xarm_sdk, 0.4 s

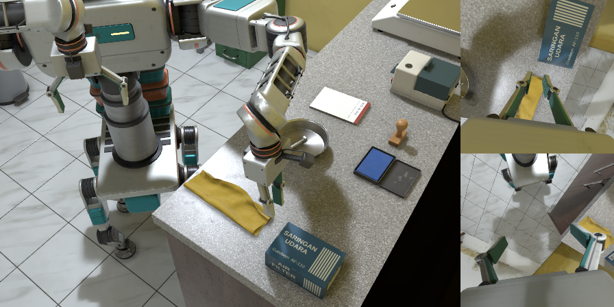R 419 8 224, 0 0 -100, 0 100 0, 144. L 695 406 106, 8 9 -99, 74 -67 0, 28. Camera 1320 269 993, -67 5 -74, 13 99 -5
right.set_servo_cartesian([418.6, 7.7, 224.4, -180.0, -0.1, -180.0])
right.set_gripper_position(849)
left.set_servo_cartesian([694.5, 405.9, 106.1, -179.9, -6.9, 47.6])
left.set_gripper_position(167)

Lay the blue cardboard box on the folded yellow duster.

right.set_servo_cartesian([418.8, 7.5, 224.5, -180.0, -0.1, -180.0])
left.set_servo_cartesian([746.0, 426.5, 107.0, -180.4, -18.7, 46.6])
left.set_gripper_position(411)
